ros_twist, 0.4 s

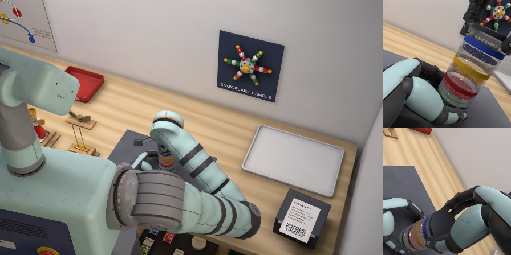R 406 -140 118, -1 1 -100, 96 27 -1, 43, tips 14 11 104, 19 65 105, 3 68 105. L 405 -140 20, 18 -92 -34, -98 -19 -1, 43, tips 13 -12 104, 18 -67 105, 4 -68 105. Base. Camera -420 -426 1154, 65 16 -74, 23 -97 -1

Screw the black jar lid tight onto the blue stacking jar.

right_twist: {linear: {x: 0.001, y: -0.001, z: 0.000}, angular: {x: -0.01, y: 0.00, z: -0.81}}
right_gripper: {position: 0.041}
right_thumb: {thumb_x: -0.008, thumb_y: -0.096, thumb_z: 0.029}
right_index: {index_x: 0.005, index_y: 0.063, index_z: 0.017}
right_middle: {middle_x: -0.003, middle_y: 0.037, middle_z: 0.010}
left_twist: {linear: {x: 0.000, y: 0.002, z: 0.000}, angular: {x: 0.00, y: 0.00, z: 0.00}}
left_gripper: {position: 0.028}
left_thumb: {thumb_x: 0.000, thumb_y: 0.000, thumb_z: 0.000}
left_index: {index_x: 0.000, index_y: 0.000, index_z: 0.000}
left_middle: {middle_x: 0.000, middle_y: 0.000, middle_z: 0.000}
cmd_vel: {linear: {x: 0.000, y: 0.000}, angular: {z: 0.000}}
